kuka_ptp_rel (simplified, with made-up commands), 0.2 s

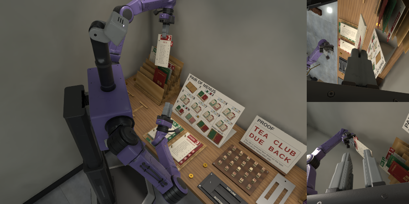R joints 48 42 78 120 89 -65 45, 360 45 278, 45 73 52, 63 15 -76, 22. L joints 158 29 -15 65 53 -139 -28, 445 447 486, -23 -45 -86, 81 40 -42, 2. Torso joints 832. Base. Camera 67 -757 1177, 17 68 -72, 97 -24 0

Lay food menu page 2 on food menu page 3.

R: PTP_REL {A1 -0.02, A2 -0.04, A3 0.00, A4 -0.16, A5 -0.05, A6 -0.06, A7 0.15}
L: PTP_REL {A1 -1.21, A2 -0.82, A3 1.91, A4 6.57, A5 2.69, A6 3.79, A7 -0.07}
L: GRIP(0.0)
